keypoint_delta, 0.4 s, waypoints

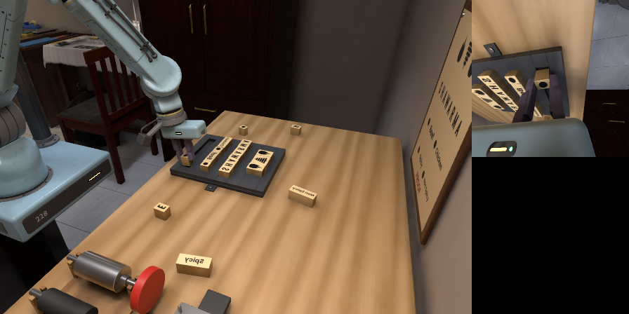R -140 404 652, 16 98 -8, -91 17 38, 21. Base. Camera 449, -1 54 84, 100 1 0

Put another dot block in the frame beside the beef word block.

R521505490457510516471497510 B500500500
